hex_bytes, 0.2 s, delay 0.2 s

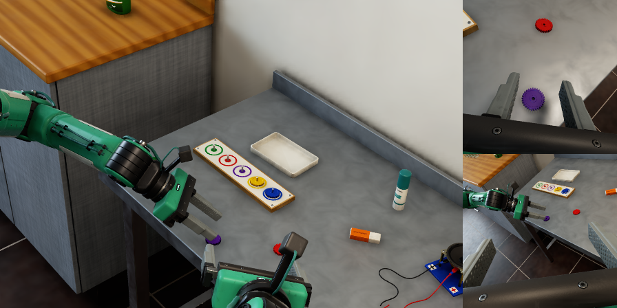R 53 759 746, -5 37 93, 98 20 -3, 110. L -3 1046 1131, 78 61 -13, -16 1 -99, 48. Camera 1093, 2 61 79, 100 -3 0

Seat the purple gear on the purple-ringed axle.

8008008008008008000007AB7E983F800800800909
